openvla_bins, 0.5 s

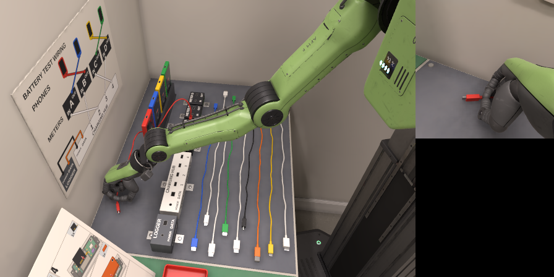R -243 175 959, -7 86 51, -98 -15 12, 0, tips 17 40 106, 20 53 107, 7 45 63, -10 43 56. Base. Camera 824, 0 -69 -73

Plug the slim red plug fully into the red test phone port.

124 132 116 131 119 124 26 128 121 129 127 136 128 128 127 135 128 127 134 128 128 128
